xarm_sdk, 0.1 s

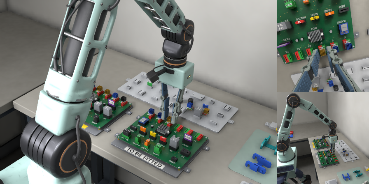R 462 7 47, 1 0 -100, -6 100 0, 22. Base. Camera -336 -493 749, 66 51 -55, 63 -78 3
arm.set_servo_cartesian([462.4, 7.3, 47.2, 179.8, 0.3, -176.4])
arm.set_gripper_position(134)
base.move(0.0, 0.0, 0.0)

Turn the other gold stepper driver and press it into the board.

arm.set_servo_cartesian([463.4, 6.8, 49.1, 179.8, 0.3, -176.4])
arm.set_gripper_position(166)
base.move(0.1, -0.2, 0.0)
